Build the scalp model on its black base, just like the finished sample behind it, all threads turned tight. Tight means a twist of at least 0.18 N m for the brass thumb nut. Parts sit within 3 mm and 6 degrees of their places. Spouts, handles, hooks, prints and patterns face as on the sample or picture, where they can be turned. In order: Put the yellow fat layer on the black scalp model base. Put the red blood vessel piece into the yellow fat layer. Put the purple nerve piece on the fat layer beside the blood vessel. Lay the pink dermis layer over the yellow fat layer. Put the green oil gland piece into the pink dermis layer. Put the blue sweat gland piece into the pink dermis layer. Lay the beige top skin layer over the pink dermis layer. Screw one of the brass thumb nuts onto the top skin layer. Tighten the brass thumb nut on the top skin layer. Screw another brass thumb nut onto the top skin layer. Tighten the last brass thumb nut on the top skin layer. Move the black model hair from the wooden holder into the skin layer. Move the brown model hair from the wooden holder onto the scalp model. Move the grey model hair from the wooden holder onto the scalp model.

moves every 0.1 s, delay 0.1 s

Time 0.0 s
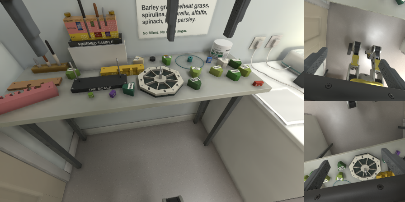C546 R526526320500600500401500485110e591483289 L442527301500600500599500516110e394485249 E491546

hold
R500498500 L500498500
R500491500e500491500 L500491500e500491500
R500483500e500482500 L500483500e500482500
R500477500e500477500 L500477500e500477500
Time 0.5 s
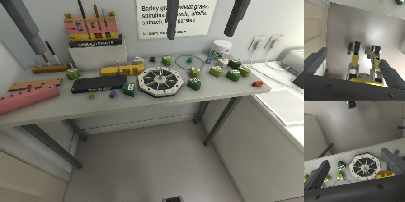C546 R526526320500600500401500485110e591484289 L442526301500600500599500516110e394486248 E491547

R500473500e499477500 L500473500e501477500
R500475500e499478500 L500475500e501478500
R500479500e500479500 L500479500e500479500
R500480500e500479500 L500480500e500479500
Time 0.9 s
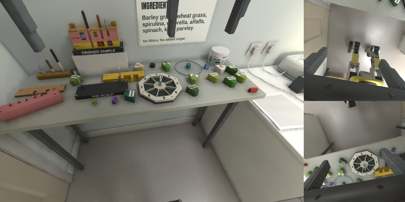C546 R526525320500600500401500485110e590484289 L442525301500600500599500516110e394485249 E491546

R500480500e500479500 L500480500e500479500
R500484500e501480501 L500484500e499481500
R500492500e501487501 L500492500e498488500
hold
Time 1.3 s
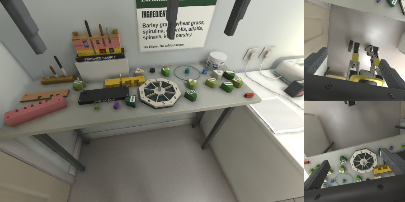C546 R526526320500600500401500485110e590484289 L442526301500600500599500516110e394485249 E491546

hold
hold
hold
R503501499500505500460
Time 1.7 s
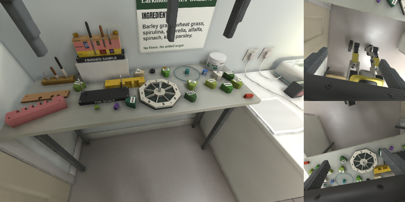C546 R526527320500600500401500485110e591483289 L442527301500600500599500516110e393485249 E491546

R507504498500512500460
R514509497500523500460
R520513495500533500483
R524516494500541500500e520502484
